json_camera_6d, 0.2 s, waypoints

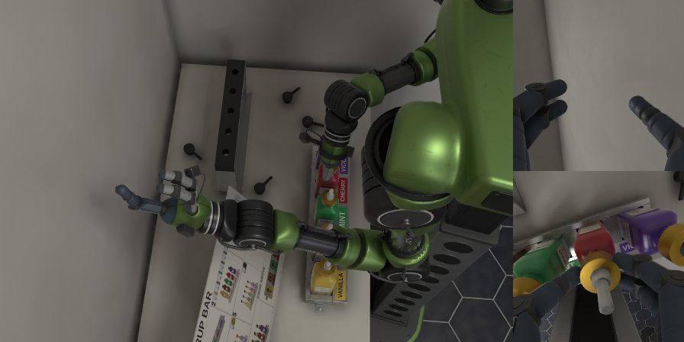R 186 -14 1488, 5 34 94, 30 -90 31, 29, tips 0 -24 144, 12 22 146, -12 23 146. L -176 26 932, -48 -37 -79, -88 18 45, 63, tips 0 41 146, 12 -40 147, -12 -40 146. Base. Camera 1548, -1 -41 -91
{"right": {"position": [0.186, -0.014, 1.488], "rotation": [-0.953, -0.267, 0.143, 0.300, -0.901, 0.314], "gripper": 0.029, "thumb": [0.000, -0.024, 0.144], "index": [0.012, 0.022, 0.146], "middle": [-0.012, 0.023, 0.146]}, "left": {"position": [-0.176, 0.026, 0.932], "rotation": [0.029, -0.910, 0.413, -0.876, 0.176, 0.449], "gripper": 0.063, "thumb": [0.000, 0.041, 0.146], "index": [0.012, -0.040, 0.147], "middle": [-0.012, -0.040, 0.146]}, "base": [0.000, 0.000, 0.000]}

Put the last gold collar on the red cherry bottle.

{"right": {"position": [0.186, -0.014, 1.488], "rotation": [-0.791, -0.553, 0.262, 0.609, -0.754, 0.246], "gripper": 0.014, "thumb": [0.000, -0.004, 0.138], "index": [0.012, 0.006, 0.141], "middle": [-0.012, 0.008, 0.141]}, "left": {"position": [-0.176, 0.026, 0.932], "rotation": [0.029, -0.911, 0.412, -0.875, 0.176, 0.450], "gripper": 0.063, "thumb": [0.000, 0.041, 0.146], "index": [0.012, -0.040, 0.147], "middle": [-0.012, -0.039, 0.146]}, "base": [0.000, 0.000, 0.000]}
